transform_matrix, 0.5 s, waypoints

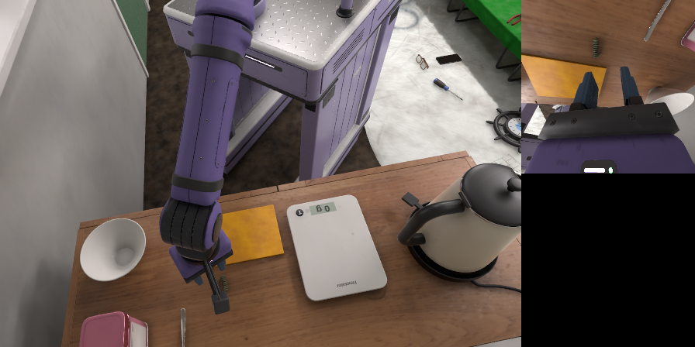R 892 358 90, 10 -4 -99, 94 -34 10, 38. Camera 963 590 713, -41 -36 -84, -57 82 -7
matrix: 0.339 0.936 0.095 0.892 0.941 -0.338 -0.036 0.358 -0.001 0.102 -0.995 0.090; gripper: 0.038

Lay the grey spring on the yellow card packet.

matrix: 0.536 0.844 -0.006 0.891 0.844 -0.536 -0.006 0.381 -0.008 -0.002 -1.000 0.029
